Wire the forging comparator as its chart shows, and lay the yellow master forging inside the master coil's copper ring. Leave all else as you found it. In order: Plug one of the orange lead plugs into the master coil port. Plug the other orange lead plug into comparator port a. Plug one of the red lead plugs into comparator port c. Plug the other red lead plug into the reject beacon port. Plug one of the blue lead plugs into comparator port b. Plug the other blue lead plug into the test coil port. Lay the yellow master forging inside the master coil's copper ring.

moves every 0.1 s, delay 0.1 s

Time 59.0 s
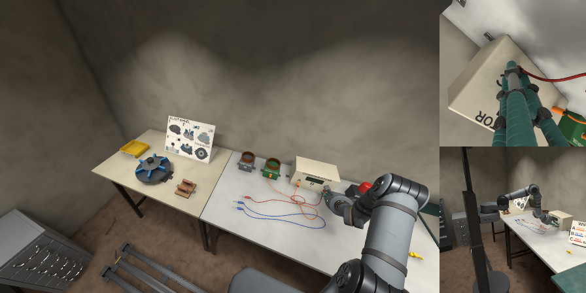C540 R664694378530558576479582446015e635594312

hold
hold
hold
R499499499
R495490491500499500500
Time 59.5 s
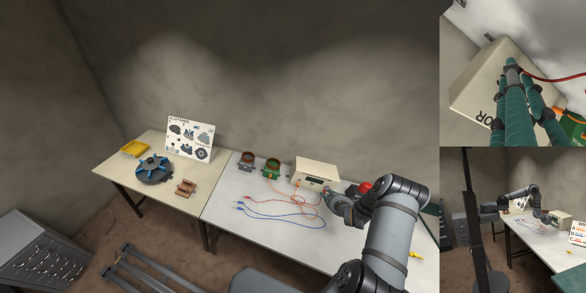C540 R664694378530558576479582446026e635594312

R491479482500496500500
R483474479501490500500
R475477482501485500500
R469486492500482501500
R464494501500480501500
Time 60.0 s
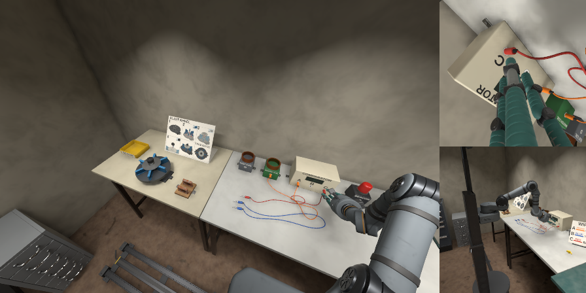C540 R657684370521557579486582445026e636584305

R462499506500480500500
R462501507500480500500
R462501507500480501500
R461501506500480501500
R461501506500481500500e494503503
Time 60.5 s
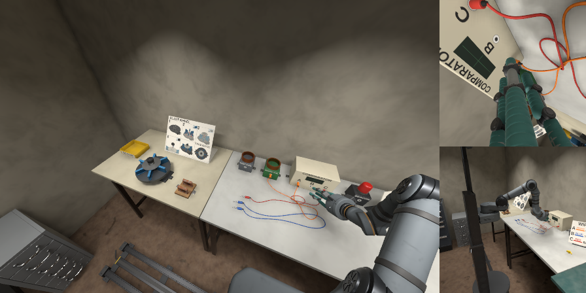C540 R638683372492558581506582443026e636583303

R460502505500481500500
R461501502500481501500
R461501502501480501500
R461501502501480500500
R460501500500481500500
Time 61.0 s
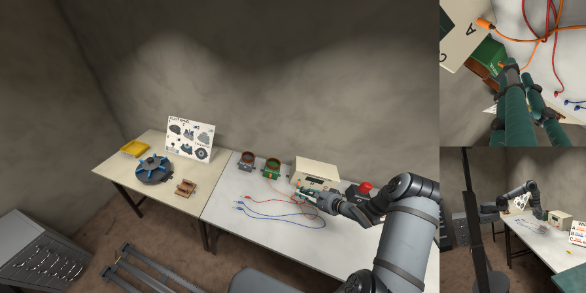C540 R616684374464557573526582449026e633585306

R460501499500481500500
R460501499500481501500
R460501499500481501500
R460502498500481500500
R458504498500481500500
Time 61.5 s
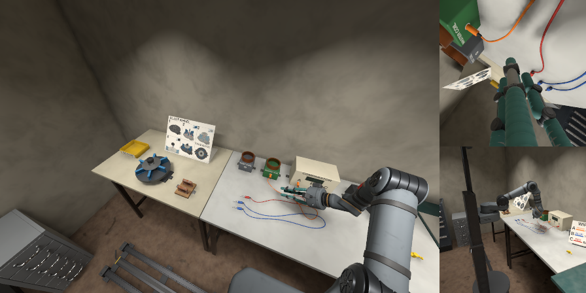C540 R595685373440557556542582461026e628587314

R457506499500481500500
R457510500500482500500
R457514500500483500500
R458516501500483500500
R461517502500485500500
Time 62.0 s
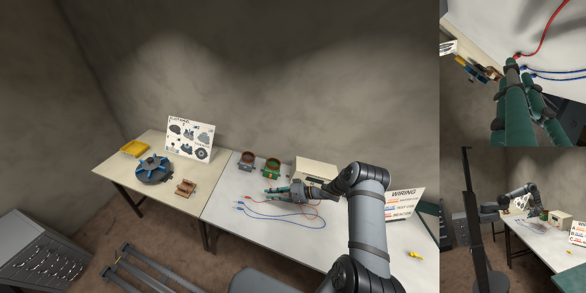C540 R572689372425557532553582477026e617593326

R475511501500491500500
R491504500500497500500
hold
hold
R490507505500498500504
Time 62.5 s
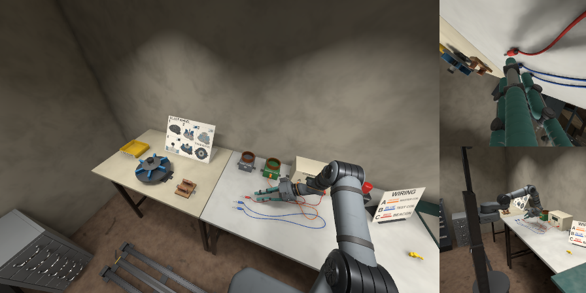C540 R561694373421557521556582486026e610599332

R479515509500496500500
R475518510500495500500
R480517508500496500500
R487515504
R493513502
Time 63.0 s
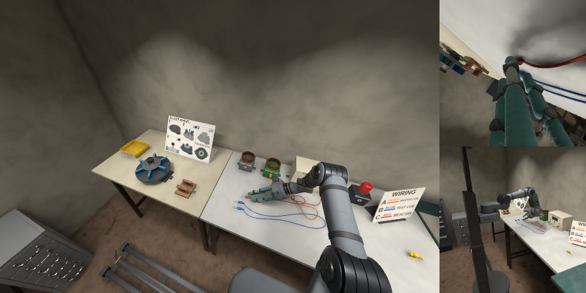C540 R552701376419557515556582489030e604607338

hold
R499503500
hold
hold
R499502500500500499470
R499501501
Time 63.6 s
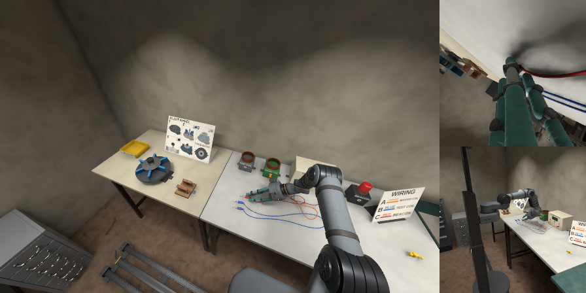C540 R550703377419557515556582490030e603610339

hold
R500501500
hold
hold
hold
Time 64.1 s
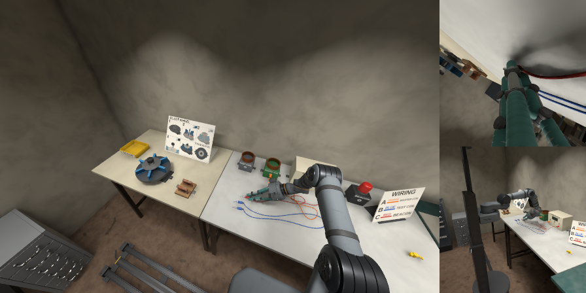C540 R550704377420557515556582490017e602610339

hold
R501482501501505499500
R504465501501510497500e499455484
R517463498502514496500
R532472494502516497500
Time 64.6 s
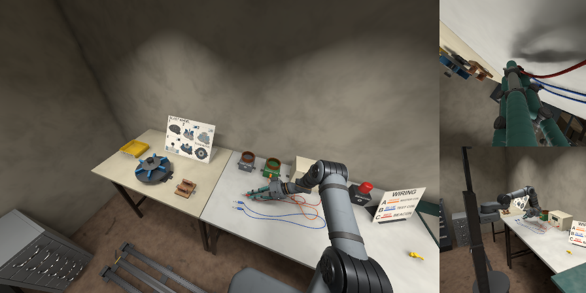C540 R551696377423559522558581486016e602599335

R545484493502516497500
R551495493502515497500
R553499492502515497500
R554500491502515497500
R554500491502515496500
